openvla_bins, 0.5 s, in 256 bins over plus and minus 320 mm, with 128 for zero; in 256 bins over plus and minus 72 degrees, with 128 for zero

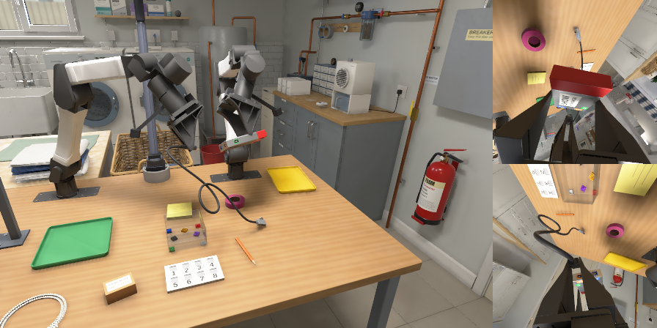R -153 -46 797, 62 78 11, -30 11 95, 15. L -1 -87 871, -25 94 -23, 35 -14 -93, 75. Camera 523, 1 -91 -41

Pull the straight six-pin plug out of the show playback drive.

95 136 114 119 134 158 17 150 125 136 137 116 99 233
